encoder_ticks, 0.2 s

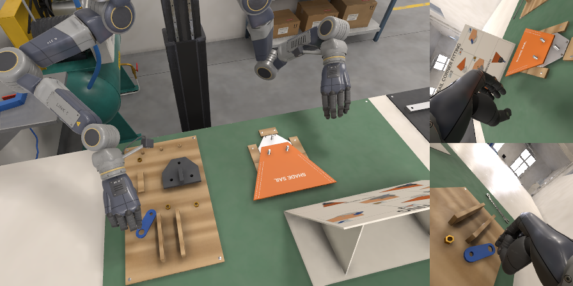R joints 59 78 -108 93 24 -31 57, 604 -234 40, 35 -2 -94, 91 26 33, 0, tips 21 44 80, 17 48 125, 6 43 75, -10 40 67, -23 38 60. L joints 89 21 -43 120 54 -92 -56, 400 376 97, 33 18 -93, -83 52 -20, 30, tips 15 -24 125, 21 -69 126, 4 -69 125, -12 -70 122, -27 -72 109. Torso joints 626. Base. Camera 909 -79 699, -61 11 -78, 22 98 -3
2715,2933,823,3112,2326,1697,2696,0,21,44,80,17,48,125,6,43,75,-10,40,67,-23,38,60,3057,2281,1560,3412,2665,1001,1409,30,15,-24,125,21,-69,126,4,-69,125,-12,-70,122,-27,-72,109,626,0,0,2048

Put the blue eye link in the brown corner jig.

2711,2907,820,3089,2306,1708,2692,0,21,44,80,17,48,125,6,43,75,-10,40,66,-23,38,59,3057,2281,1560,3412,2665,1001,1409,30,15,-24,125,21,-69,126,4,-69,126,-12,-70,122,-27,-72,109,626,0,0,2048
